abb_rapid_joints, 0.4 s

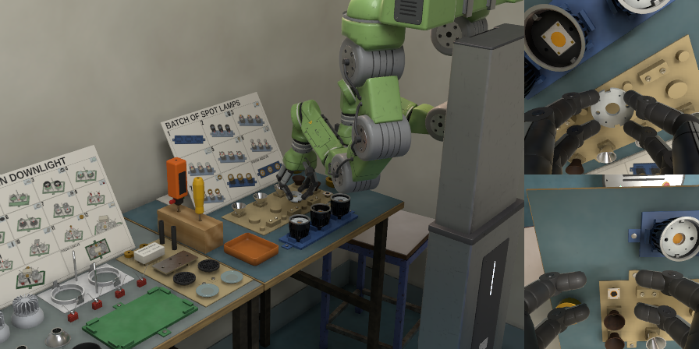R joints -2 -45 77 69 135 127 47, 391 -185 116, 0 0 -100, 0 100 0, 44, tips 18 -30 130, 18 30 131, -18 30 130, -18 -31 131. L joints -29 -23 52 76 36 -114 -58, 435 10 93, 18 -7 -98, 56 83 5, 24, tips 19 19 146, 18 -21 146, -18 -20 146, -18 22 147. Torso joints 796. Base. Camera -807 1560 995, 61 -69 -39, -75 -66 0
T_ROB_R: MoveAbsJ [-2.2,-44.5,77.3,69.1,134.8,127.5,46.7], vmax, fine, tool0;
T_ROB_R: g_MoveTo 44.3;
T_ROB_R: Set_thumb [18.4,-30.3,130.3];
T_ROB_R: Set_index [18.4,30.0,130.5];
T_ROB_R: Set_middle [-18.4,30.0,130.4];
T_ROB_R: Set_ring [-18.4,-30.7,130.7];
T_ROB_L: MoveAbsJ [-28.9,-22.9,51.9,75.8,36.3,-114.4,-57.8], vmax, fine, tool0;
T_ROB_L: g_MoveTo 24.0;
T_ROB_L: Set_thumb [18.9,19.4,145.9];
T_ROB_L: Set_index [18.4,-20.5,146.4];
T_ROB_L: Set_middle [-18.4,-19.8,146.2];
T_ROB_L: Set_ring [-18.4,21.5,146.7];
Set_torso [795.5];
Set_base [0.0,0.0,0.0];

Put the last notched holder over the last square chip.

T_ROB_R: MoveAbsJ [-2.2,-44.5,77.5,69.0,134.6,127.7,46.6], vmax, fine, tool0;
T_ROB_R: g_MoveTo 44.8;
T_ROB_R: Set_thumb [18.4,-30.2,130.4];
T_ROB_R: Set_index [18.4,30.5,130.8];
T_ROB_R: Set_middle [-18.4,30.2,130.3];
T_ROB_R: Set_ring [-18.4,-30.7,130.2];
T_ROB_L: MoveAbsJ [-35.8,-32.5,64.9,72.2,46.9,-130.7,-21.6], vmax, fine, tool0;
T_ROB_L: g_MoveTo 8.7;
T_ROB_L: Set_thumb [18.4,14.1,144.1];
T_ROB_L: Set_index [18.4,-11.3,143.5];
T_ROB_L: Set_middle [-18.4,-10.9,143.2];
T_ROB_L: Set_ring [-18.4,11.9,143.6];
Set_torso [794.3];
